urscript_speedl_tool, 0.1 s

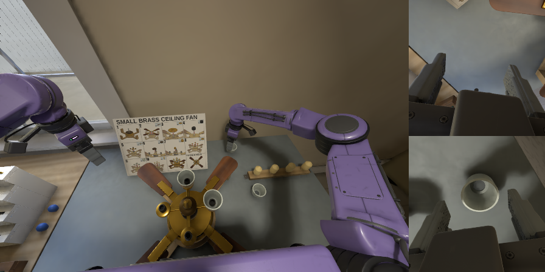R 152 589 481, 0 100 0, 41 0 91, 81. L -359 362 252, 0 100 0, 78 0 -63, 81. Base. Camera 672, 0 75 67, 100 0 0

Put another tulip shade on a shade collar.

speedl(in_tool([-0.003, 0.013, 0.041, 0.00, 0.00, 0.00]), a=5) # right
rq_move(36) # right
speedl(in_tool([0.000, 0.000, 0.000, 0.00, 0.00, 0.00]), a=5) # left
rq_move(35) # left
set_base([0.000, 0.000, 0.00])
